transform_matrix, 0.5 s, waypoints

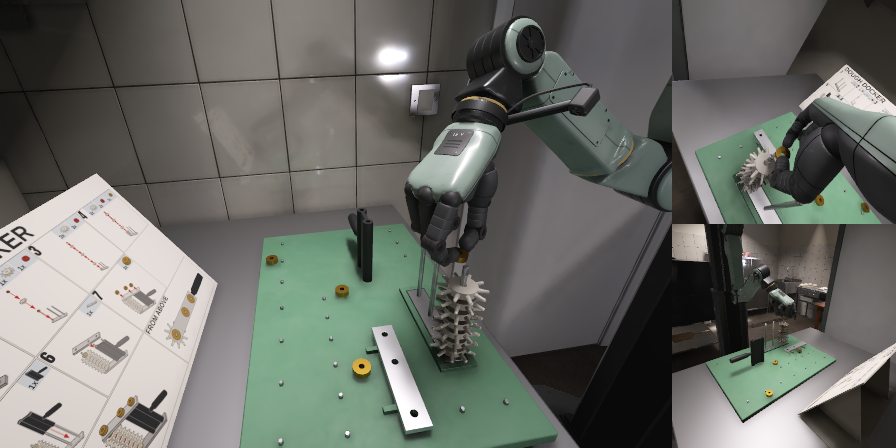R 486 140 192, -7 8 -99, 79 62 0, 8, tips 23 37 129, 24 73 130, 8 54 76, -14 51 67. Base. Camera 631 481 422, 2 -89 -46, -100 0 -4
matrix: -0.614 0.786 -0.071 0.486 0.781 0.619 0.084 0.140 0.110 -0.004 -0.994 0.192; gripper: 0.008; thumb: 0.023 0.037 0.129; index: 0.024 0.073 0.130; middle: 0.008 0.054 0.076; ring: -0.014 0.051 0.067
base: 0.000 0.000 0.000

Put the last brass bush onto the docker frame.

matrix: -0.589 0.779 -0.214 0.476 0.770 0.621 0.142 0.146 0.244 -0.081 -0.966 0.186; gripper: 0.000; thumb: 0.023 0.040 0.127; index: 0.025 0.069 0.128; middle: 0.008 0.053 0.076; ring: -0.013 0.051 0.067
